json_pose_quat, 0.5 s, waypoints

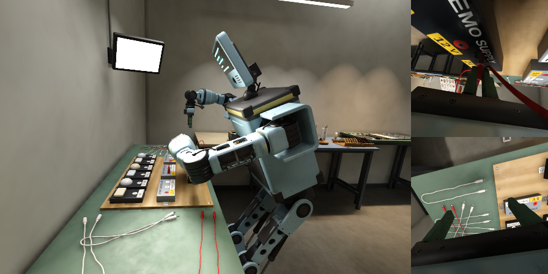R 353 -506 219, 0 0 -100, 0 100 0, 110. L 353 -184 63, -38 -64 -67, 86 -51 1, 11. Base. Camera 454 924 443, -15 -97 -21, -99 14 5
{"right": {"position": [0.353, -0.506, 0.219], "rotation": [0.000, -0.001, 1.000, 0.000], "gripper": 0.110}, "left": {"position": [0.353, -0.184, 0.063], "rotation": [0.201, 0.797, 0.450, -0.350], "gripper": 0.011}, "base": [0.000, 0.000, 0.000]}

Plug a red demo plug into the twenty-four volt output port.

{"right": {"position": [0.354, -0.507, 0.219]}, "left": {"position": [0.354, -0.185, 0.049], "rotation": [0.199, 0.798, 0.452, -0.345], "gripper": 0.000}}
